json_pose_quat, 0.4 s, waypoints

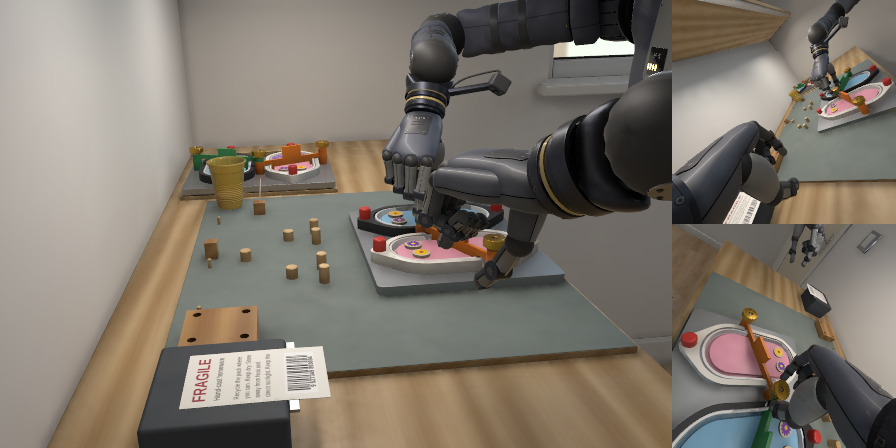R 478 9 72, 0 -1 -100, 46 89 -1, 18, tips 14 23 124, 16 70 125, 7 43 69, -10 41 60, -22 41 54. L 525 367 147, 19 -36 -91, -42 81 -41, 22, tips 15 -21 124, 15 -72 125, 6 -43 74, -10 -40 66, -22 -39 59. Base. Camera 683 868 360, -8 -94 -33, -99 10 -3
{"right": {"position": [0.478, 0.009, 0.072], "rotation": [0.004, 0.237, 0.971, -0.005], "gripper": 0.018, "thumb": [0.014, 0.023, 0.124], "index": [0.016, 0.070, 0.125], "middle": [0.007, 0.043, 0.069], "ring": [-0.010, 0.041, 0.060], "little": [-0.022, 0.041, 0.054]}, "left": {"position": [0.525, 0.367, 0.147], "rotation": [0.052, -0.230, 0.950, -0.204], "gripper": 0.022, "thumb": [0.015, -0.021, 0.124], "index": [0.015, -0.072, 0.125], "middle": [0.006, -0.043, 0.074], "ring": [-0.010, -0.040, 0.066], "little": [-0.022, -0.039, 0.059]}, "base": [0.000, 0.000, 0.000]}

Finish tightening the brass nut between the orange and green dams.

{"right": {"position": [0.479, 0.009, 0.073], "rotation": [0.002, -0.086, 0.996, -0.003], "gripper": 0.013, "thumb": [0.014, 0.028, 0.124], "index": [0.015, 0.065, 0.126], "middle": [0.006, 0.043, 0.074], "ring": [-0.010, 0.040, 0.066], "little": [-0.021, 0.039, 0.060]}, "left": {"thumb": [0.015, -0.020, 0.124], "index": [0.016, -0.073, 0.125], "middle": [0.006, -0.044, 0.074], "little": [-0.021, -0.039, 0.060]}, "base": [0.000, 0.000, -0.001]}
